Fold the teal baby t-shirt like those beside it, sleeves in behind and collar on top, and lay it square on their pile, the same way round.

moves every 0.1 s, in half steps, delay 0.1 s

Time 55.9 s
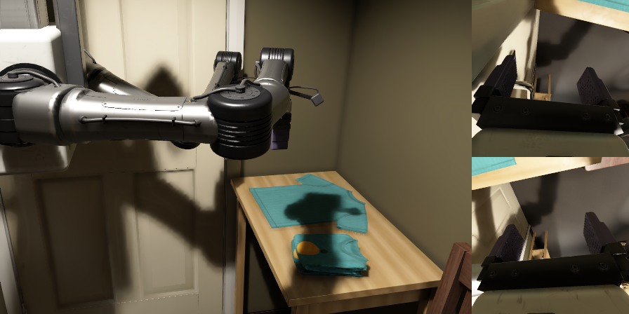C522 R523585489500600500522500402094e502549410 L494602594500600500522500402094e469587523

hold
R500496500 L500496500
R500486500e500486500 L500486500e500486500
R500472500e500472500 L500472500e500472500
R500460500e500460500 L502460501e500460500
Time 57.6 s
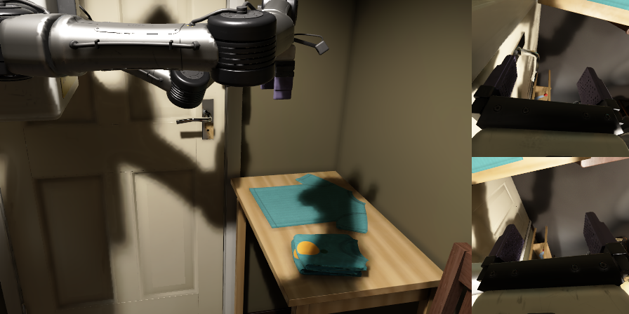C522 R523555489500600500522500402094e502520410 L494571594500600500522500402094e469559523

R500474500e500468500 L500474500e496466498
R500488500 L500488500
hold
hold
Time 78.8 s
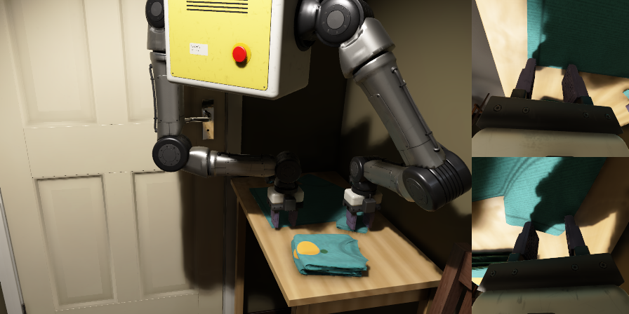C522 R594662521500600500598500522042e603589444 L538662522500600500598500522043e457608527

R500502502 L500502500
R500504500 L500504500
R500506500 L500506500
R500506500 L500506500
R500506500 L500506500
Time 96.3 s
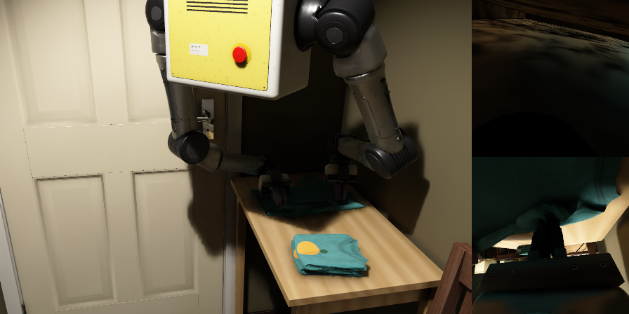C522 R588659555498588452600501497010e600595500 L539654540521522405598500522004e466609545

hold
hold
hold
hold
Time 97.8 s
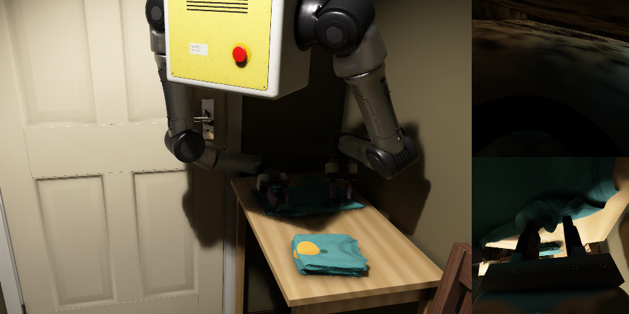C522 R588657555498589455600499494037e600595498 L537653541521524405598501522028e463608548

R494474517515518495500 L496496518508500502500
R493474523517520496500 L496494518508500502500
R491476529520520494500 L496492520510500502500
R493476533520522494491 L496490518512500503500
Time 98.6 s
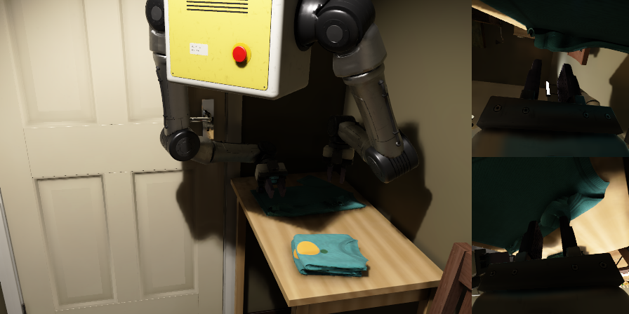C522 R584646568496598482593497464028e598597495 L535650548520538410598501522028e458608551

R486492552518518494500 L498484510508500502500
R487494550516516493500 L498484508508500502500
R487498546513514495500 L499486506506500501500e490498510
R489500539511512496500 L499488506506500501500e488498516
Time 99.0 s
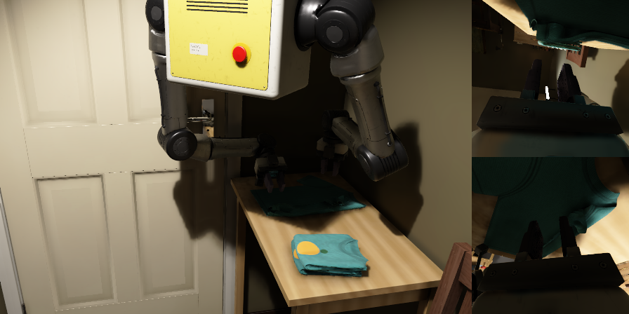C522 R582645579499600495587498451028e594598500 L535647551520545413598501522028e456608552

R493500521 L499492504
R498500508504502501500
R500500500502500500500
L500500500
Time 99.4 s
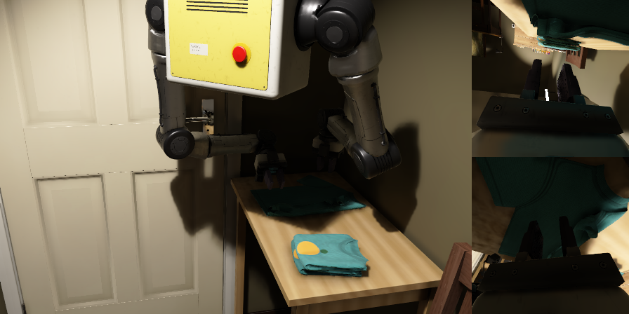C522 R580645584500600500584500446028e592598503 L535645551519547414598501522028e455608554

hold
L500502502502502498500
L498506502508506494500
L495510503515510487500e497500497
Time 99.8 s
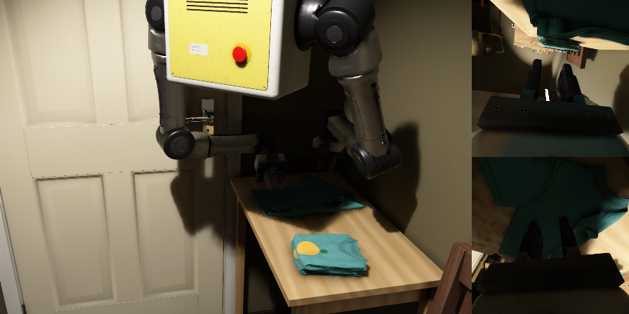C522 R580645584500600500584500446028e592598503 L535645552519547414598500522028e455608554

L492516506523516481500e496502491
L490520510530522476500e494502488
L487522513537528473500e492502490
L485524519542534470500e492500488
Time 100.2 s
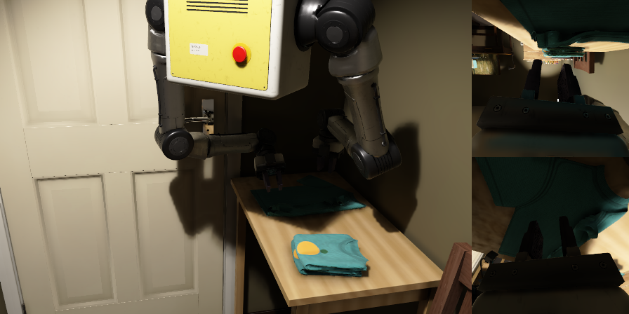C522 R580645584500600500584500446028e592598503 L533648553517559421598484509028e454608553

L484524525544542469500e490500488
L483522531548548470500e491500486
L482518535550552470500e489502485
L481514539549554474500e487502485
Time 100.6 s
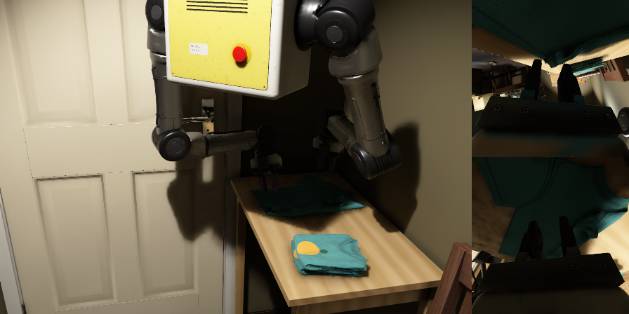C522 R580645584500600500584500446028e592598503 L530653558511579439589466471028e452608550

L480510543550556480500e489500485
L482502543547558484500e489500485
R502500500 L483496541543556489500e491500486
L483494539538550494500e490500488
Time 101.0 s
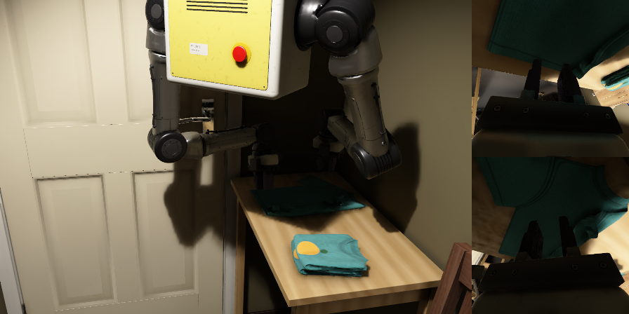C522 R580645584500600500584500446028e592598503 L526655567506595468562471427028e449608547

L485490538533544497500e492500488
L489490532529538498500e494500490
L490490524522530501500e494500492
L492492517516522502500e495500495
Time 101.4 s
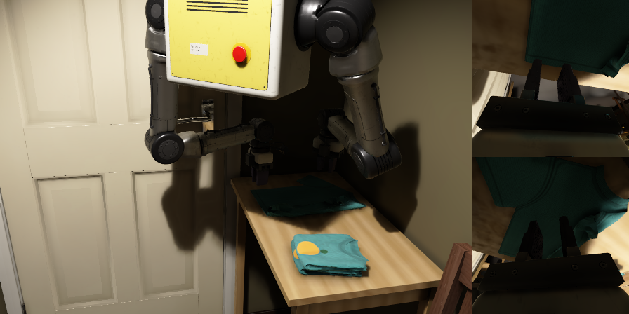C522 R580645584500600500584500446028e592598503 L522653575502600492533492406028e448608544

L495496511510514502500e499500496
hold
hold
R496502509500506500500 L500502500
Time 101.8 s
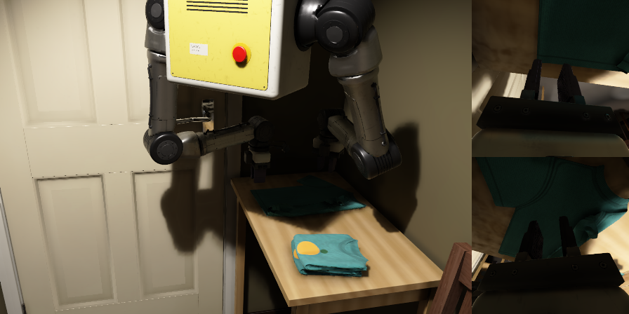C522 R580645584500600500584500446028e592598503 L521652578500600500522500402028e447608544

R493502521500512500500 L500504500
R493504531500516500500 L498506502
R493506533500518500500 L500508502
R491508533500520500500 L500508500
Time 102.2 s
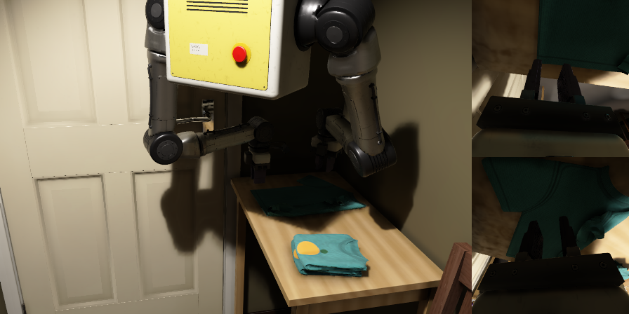C522 R579645588500600500580500440028e589598507 L521653578500600500522500402028e447608544

R490508535500520500500 L500508500
R492510537500522500500 L498510500
R492512537500524500500 L498512502
R491516533500526500500 L500512500
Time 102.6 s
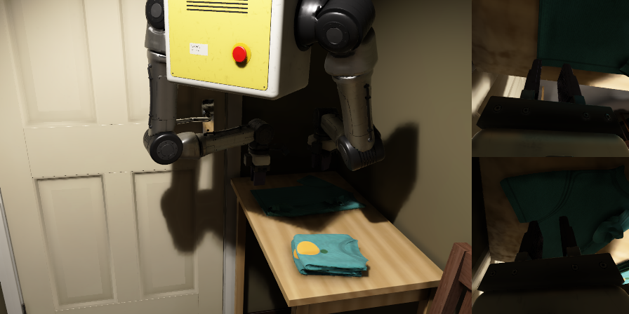C522 R577647595500600500570500429028e584597514 L521655578500600500522500402028e447608544

R491518531500526498500 L500510500
R494518527500526498500 L500510500
R494520527502524500500 L500510502
R493522523502524500500 L500512500
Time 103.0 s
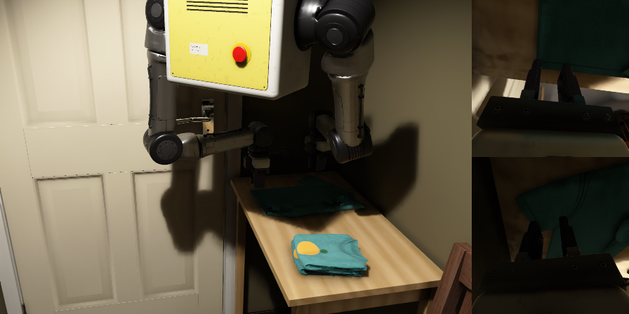C522 R575651602500600500555500416028e579595521 L521657578500600500522500402028e447608544

R496522520500524500500 L500512500
R496524516500524500500 L498510500
R497524514500522500500 L500508500
R498522510500520500500 L500508500
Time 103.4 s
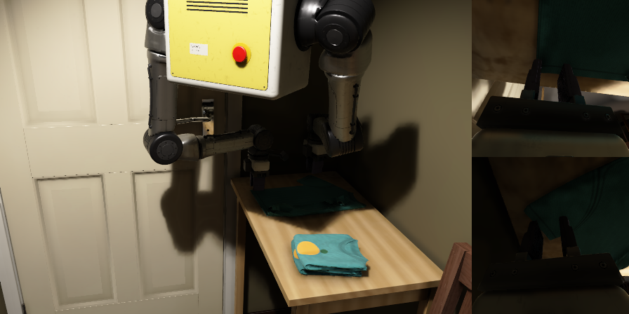C522 R574656607500600500539500408028e574593527 L521660578500600500522500402028e447608544

R498520510500520500500 L500508500
R499520506500516498500 L500508500
R499516504500512498500 L500506500
R500510502500508500500
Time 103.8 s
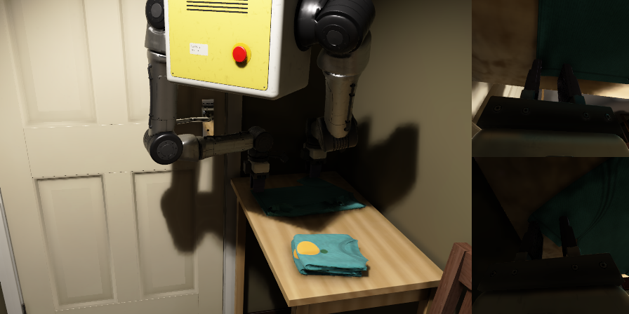C522 R574661609500600500525500403028e571592530 L521662578500600500522500402028e447608544

hold
R500500500 L500500500
hold
hold
R500504500 L500502500
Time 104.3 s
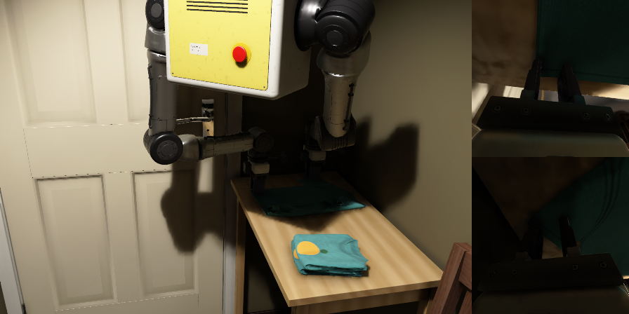C522 R574662609500600500522500402028e571591531 L521662578500600500522500402028e447608544

R500506500 L500504500
R500506500 L500504500
R500506500
R500506500 L500502500
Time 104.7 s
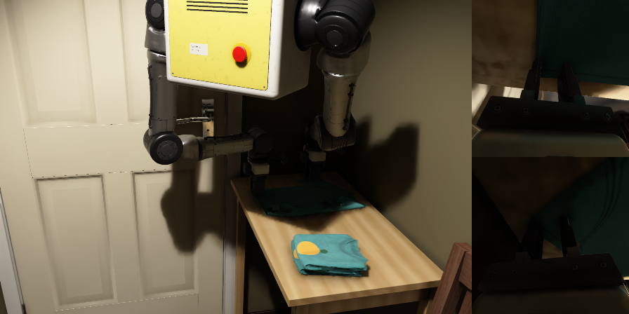C522 R574663609500600500522500402028e571591531 L521663578500600500522500402028e447608544

L500504500
R500502500
R500502500 L500502500
R498504500 L500502500
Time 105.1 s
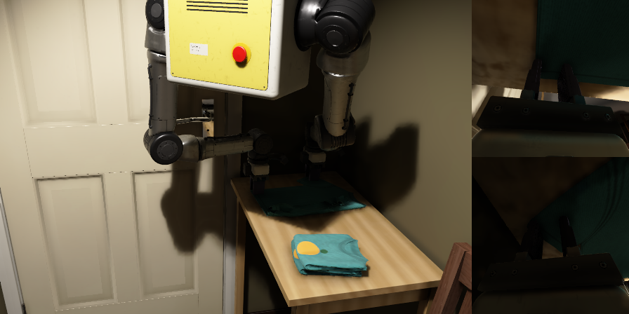C522 R574664609500600500522500402028e570591532 L521663578500600500522500402028e447608544

R498504500 L500504500
R500504500
R500504500 L500502500
R500506500 L500502500
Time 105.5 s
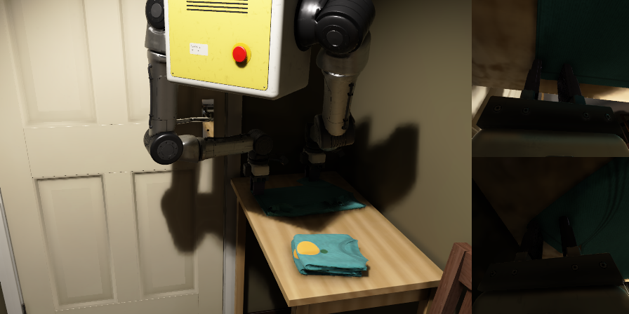C522 R574665609500600500522500402028e570591532 L521664578500600500522500402028e447608544

L500504500
hold
R500506498500500500495 L498502500502498500496
L498504500
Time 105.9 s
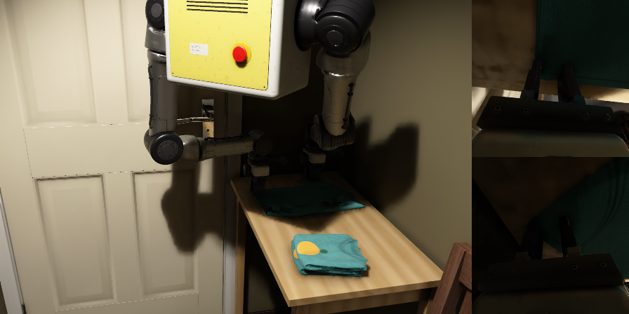C522 R574665609500600500522500402028e570590532 L521664578500600500522500402028e447608544

L500504500500500500500
R500504498 L500504500
hold
R500506498
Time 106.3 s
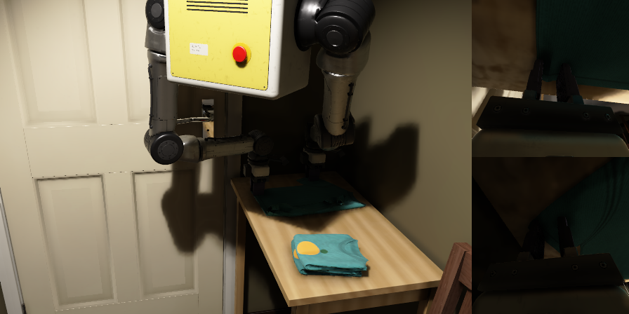C522 R574665609500600500522500402023e570590532 L521664578500600500522500403024e448608543

R498506498500500500497 L498506500500500500496
R499506496 L498506498
R502506492500500500495 L499506496500500500496
R500506490 L499506494
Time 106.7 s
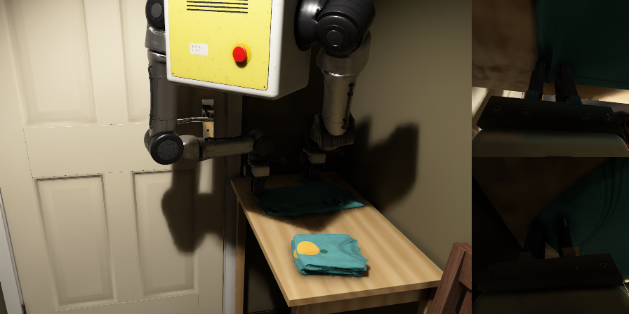C522 R574665609500600500522500402017e570591532 L521664578500600500522500403017e448608543

R500506490498500500497 L499506494500500500496
L499506494
R502508492500500500493 L499506494500500500494
R502508490500500500493 L500506492500500500494
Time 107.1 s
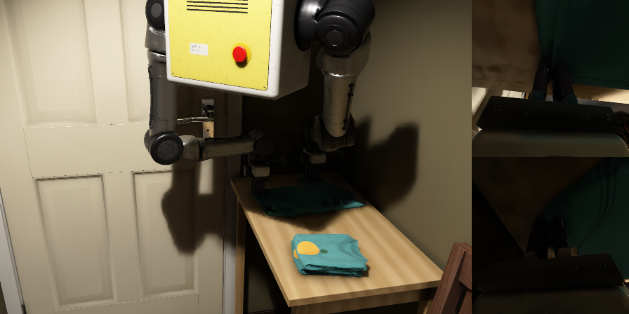C522 R574665608500600500522500402009e570591531 L521664577500600500522500403009e448608543

R503508488 L500506492
R503508486 L500506490
R504508484 L501506486500500500500
R501508486
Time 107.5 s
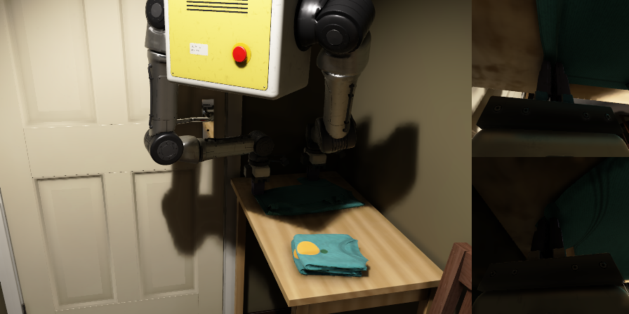C522 R574665607500600501522501402004e571592530 L521664576500600500522500403005e448608542

L500508492
hold
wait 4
R502502492 L497504493500500500500
R500496490 L497500493502500500500
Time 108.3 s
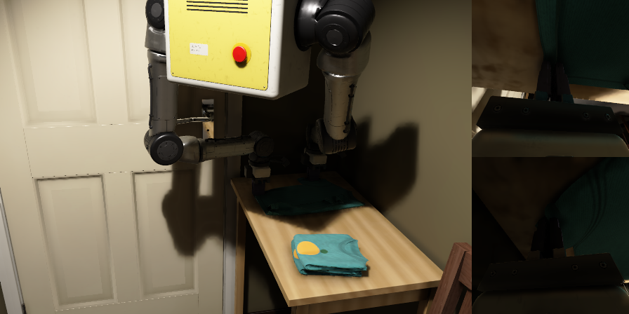C522 R574665607500600501522501402004e571593529 L522664576500600500522500402005e448608542

R500488490502500500500 L499496494504500501500
R501480494506500501500 L501492496506500501500
R504474491508500502500 L501490496508500502500
R505470487512500503500 L501490496512500503500
